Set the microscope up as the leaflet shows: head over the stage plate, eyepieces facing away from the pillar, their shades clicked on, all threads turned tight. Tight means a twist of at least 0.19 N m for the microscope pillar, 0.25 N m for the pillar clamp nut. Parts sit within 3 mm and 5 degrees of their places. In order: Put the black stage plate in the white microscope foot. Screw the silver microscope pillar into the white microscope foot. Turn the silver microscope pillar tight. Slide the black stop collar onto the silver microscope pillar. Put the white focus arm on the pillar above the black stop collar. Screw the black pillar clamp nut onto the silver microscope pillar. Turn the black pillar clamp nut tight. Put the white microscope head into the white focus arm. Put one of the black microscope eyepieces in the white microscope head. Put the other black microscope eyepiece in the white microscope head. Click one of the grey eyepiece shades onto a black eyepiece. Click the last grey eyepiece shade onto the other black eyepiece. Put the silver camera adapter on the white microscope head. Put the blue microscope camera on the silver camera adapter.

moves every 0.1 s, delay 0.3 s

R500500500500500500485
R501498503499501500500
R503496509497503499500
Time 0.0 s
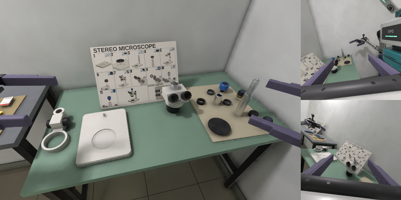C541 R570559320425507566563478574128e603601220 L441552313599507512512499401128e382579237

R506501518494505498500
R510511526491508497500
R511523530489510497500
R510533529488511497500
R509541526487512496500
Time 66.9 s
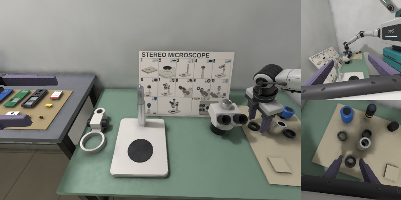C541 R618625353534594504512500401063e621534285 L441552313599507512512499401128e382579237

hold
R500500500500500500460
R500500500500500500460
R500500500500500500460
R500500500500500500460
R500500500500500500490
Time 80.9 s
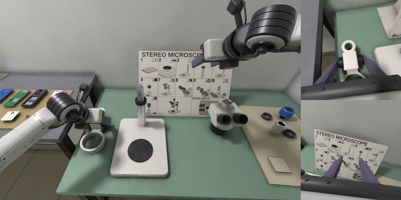C541 R548561372492564576599500510060e620520285 L443625354501587550600500498086e399579261

L505449499
L506447498
L508446497
L509446497
L510447497501499500500
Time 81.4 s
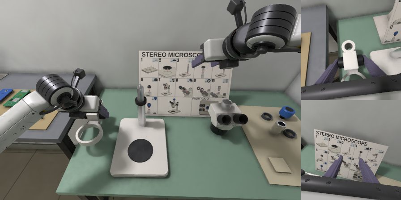C541 R548561371492564576599500510060e620520284 L444611354501587549600500498086e398573265

L510447497
L513448496e502461515
L514448495e497449512
L516450494e500446510
L520453492e503448508
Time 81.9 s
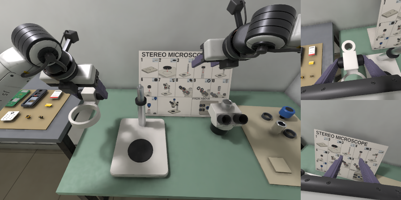C541 R548561371492564576599500510060e620520284 L448583352500587549600500499086e401561274

L526461490e507453505
L530472488e512462505
L534493487e515482507
L536511487e517499509
R500500500 L535523487500500499500e516509509
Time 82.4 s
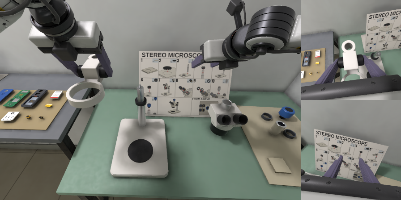C541 R548561371492564576599500510060e620520284 L459556348500587550600500499086e403533280

L532523488
L524513490
L516502493500500500500e511494504
L508497496e504492501
Le501496500
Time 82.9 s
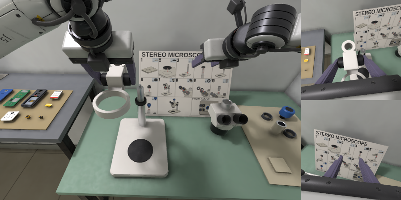C541 R548561372492564576599500510060e620520284 L478562341501587550600500499086e412532284

L500498499500500500500
hold
hold
hold
hold
